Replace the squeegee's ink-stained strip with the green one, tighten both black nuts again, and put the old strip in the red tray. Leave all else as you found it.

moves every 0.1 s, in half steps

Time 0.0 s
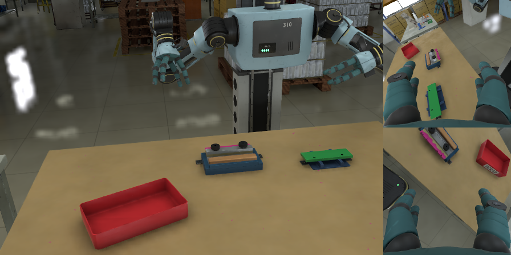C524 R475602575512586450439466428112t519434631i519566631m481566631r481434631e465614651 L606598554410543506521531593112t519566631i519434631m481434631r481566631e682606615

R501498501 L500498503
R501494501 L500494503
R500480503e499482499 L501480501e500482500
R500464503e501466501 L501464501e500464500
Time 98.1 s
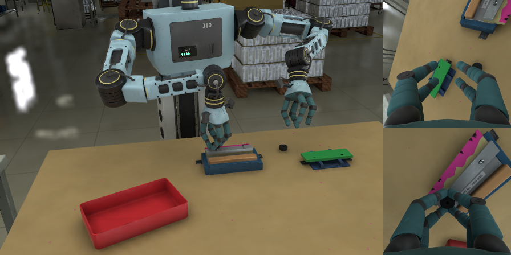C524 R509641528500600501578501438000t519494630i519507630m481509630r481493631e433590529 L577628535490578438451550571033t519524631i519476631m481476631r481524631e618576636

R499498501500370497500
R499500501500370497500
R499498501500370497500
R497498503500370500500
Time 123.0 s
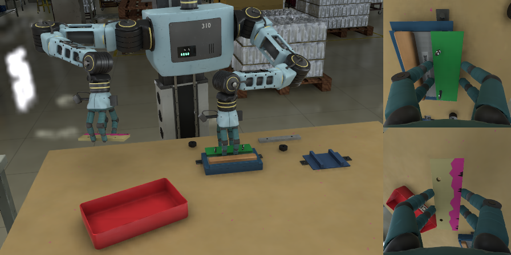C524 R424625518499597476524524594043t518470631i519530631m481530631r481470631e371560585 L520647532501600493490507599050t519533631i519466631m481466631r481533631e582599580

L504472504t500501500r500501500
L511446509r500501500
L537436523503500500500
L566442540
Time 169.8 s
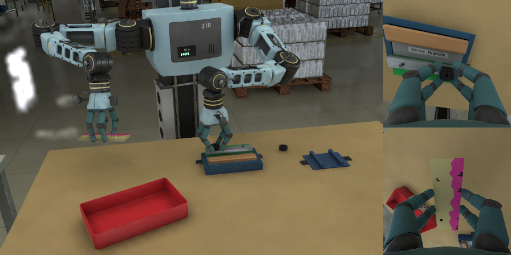C524 R424625518499597476524524594043t518470631i519530631m481530631r481470631e371560585 L509642527501600500404500472016t519516631i519484631m481484631r481516631e571593571

hold
Lt500495500i500505500m500505500r500496500
L501498501500502500500
L501498501500504500500t500495500i500505500r500496500
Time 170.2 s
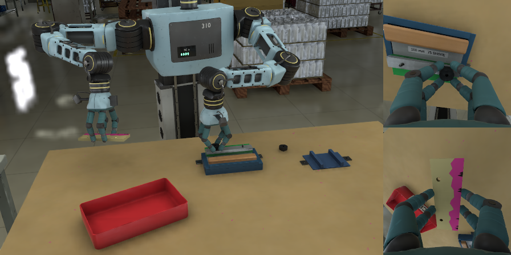C524 R424625518499597476524524594043t518470631i519530631m481530631r481470631e371560585 L509642527501600500404500473008t519512631i519488631m481487631r481514631e571593571

L501498501500508500500t500495500i500505500m500505500r500496500
L501500501500512500500t500495500i500505500m500502500r500496500
L501500501500520500500t500495500i500505500m500499500r500496500
L501498501500544500500t500496500i500505500m500499500r500495500
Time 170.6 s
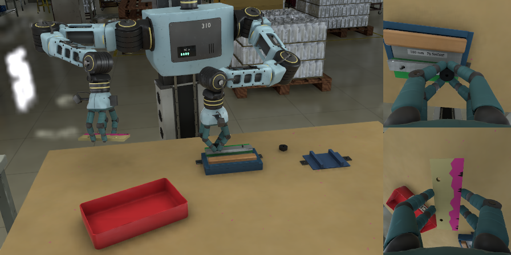C524 R424625518499597476524524594043t518470631i519530631m481530631r481470631e371560585 L509642527501600500402501482000t519507631i519492632m481488631r481511631e571593571

L501498501500582500500i500502500r500497500e505480493
L501500501500614500500t500497498i500506497m500506498r500495498
L503500503500630500500t500494496i500511494m500511495r500491495
L503500503500634500500t500492496i500515493m500515494r500487494
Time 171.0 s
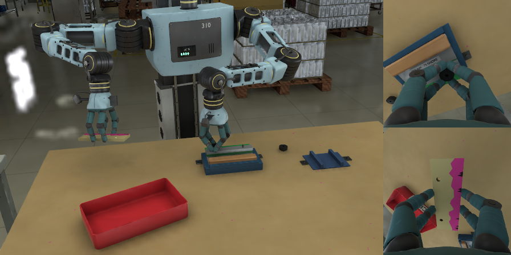C524 R424625518499597476524524594043t518470631i519530631m481530631r481470631e371560585 L509642527501600499412501547000t519505631i519493631m481491630r481509631e572590570

L501498504501636499500r500488494e503476492
L500498503501636499500
L500498503503636500500
L501498501501636501500t499492496
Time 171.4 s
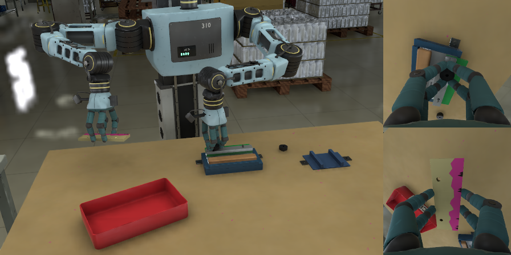C524 R424625518499597476524524594043t518470631i519530631m481530631r481470631e371560585 L509642527501600500475501597000t519505631i519493631m481492630r481509631e573586569

L501498501501636501500e502478493
L501498501500636500500
L500498503500636500500
L501498501500636500500
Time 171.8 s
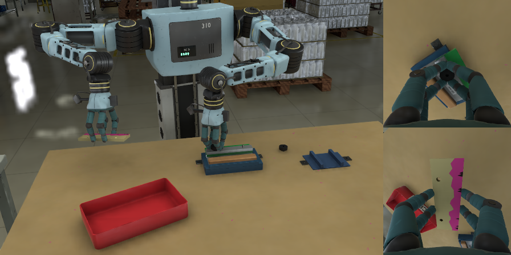C524 R424625518499597476524524594043t518470631i519530631m481530631r481470631e371560585 L509642527500600499554500584000t519505630i519493631m481492630r481509630e574583568

L501498501501636499500
L501498501501636499500e497480494
L500498503501636499500
L500498503500636500500
